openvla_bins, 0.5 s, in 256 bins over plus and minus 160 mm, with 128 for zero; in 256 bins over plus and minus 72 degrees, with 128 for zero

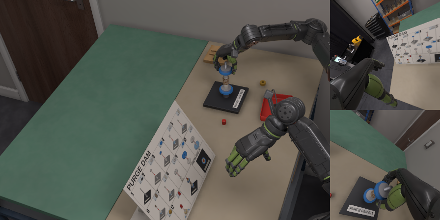R 253 -172 1963, 10 71 70, -84 -32 45, 52, tips 15 11 124, 24 78 125, 6 78 126, -10 42 56, -22 41 51. L 244 152 1369, 11 70 70, 97 -23 8, 96, tips 15 12 123, 21 -106 124, 4 -106 125, -13 -107 122, -28 -104 102. Base. Camera 1459, -10 -70 -70

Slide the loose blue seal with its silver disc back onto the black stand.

128 126 126 129 127 127 167 127 113 129 129 139 129 128 139 129 128 128 128 128 128 128 128 128 128 128 128 128 255 128 128 128 128 128 128 128 128 128 128 128 128 128 128 128 128 128 128
